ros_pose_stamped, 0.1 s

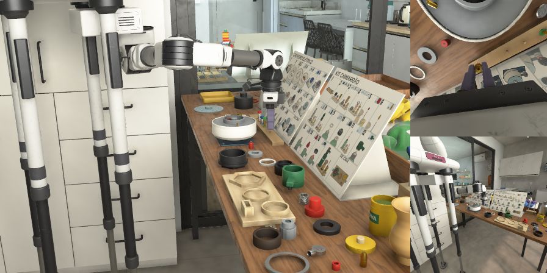R 606 -298 66, 0 -1 -100, 59 81 0, 16. Base. Camera -273 -1662 527, 40 87 -29, 90 -43 -3
pose: {position: {x: 0.6064, y: -0.2983, z: 0.0656}, orientation: {x: 0.312, y: 0.950, z: -0.002, w: 0.002}}
gripper: {position: 0.0164}
base: {forward: 0.0000, left: 0.0000, turn_left: 0.000}

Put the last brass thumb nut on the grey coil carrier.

pose: {position: {x: 0.5947, y: -0.2940, z: 0.0771}, orientation: {x: 0.233, y: 0.972, z: -0.002, w: 0.003}}
gripper: {position: 0.0087}
base: {forward: -0.0002, left: 0.0000, turn_left: 0.000}
